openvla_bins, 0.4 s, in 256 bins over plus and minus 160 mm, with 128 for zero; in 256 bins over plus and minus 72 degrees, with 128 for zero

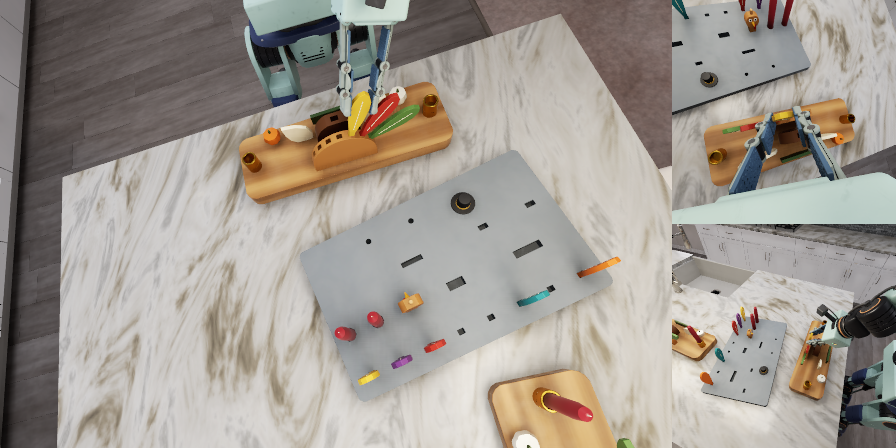R 39 -203 601, -5 74 67, -96 15 -24, 33. Camera 700, -17 -31 -94

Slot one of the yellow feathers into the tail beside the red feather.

128 129 130 128 128 127 50
